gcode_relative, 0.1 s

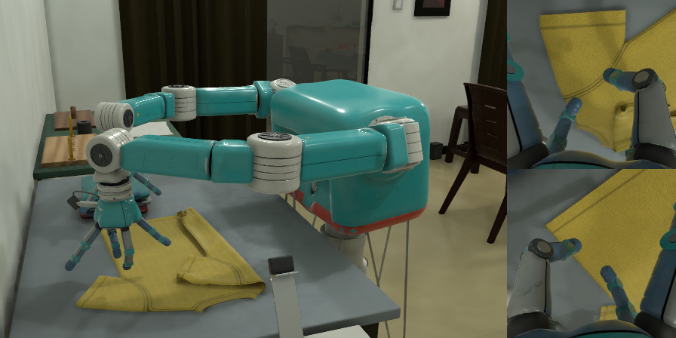R 576 -65 75, 0 1 -100, -27 96 1, 35, tips 0 -24 123, 96 0 109, 0 24 123, -95 0 110. L 615 203 74, -1 1 -100, 18 -98 -1, 38, tips 0 26 123, 96 0 109, 0 -26 123, -93 0 112. Base. Camera 713 1120 539, -35 -88 -31, -93 37 0

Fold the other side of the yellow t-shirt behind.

T1 G91 G1 X5.5 Y-1.5 Z-2.1 A-0.1 B-0.2 C-1.1 S35.0
T2 G91 G1 X3.2 Y-1.2 Z-1.6 A-0.2 B-0.1 C4.3 S38.1
